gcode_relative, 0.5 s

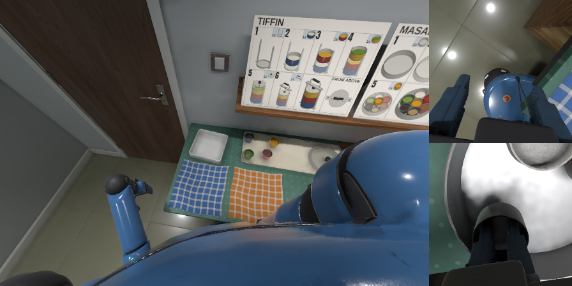R 66 -526 45, 0 0 -100, -43 -90 0, 18. L 398 255 105, 15 0 -99, 0 -100 0, 70. Base. Camera 98 -20 852, 53 -16 -83, -28 -96 0

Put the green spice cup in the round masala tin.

T1 G91 G1 X58.2 Y25.8 Z41.2 A0.0 B0.0 C0.0 S14.5
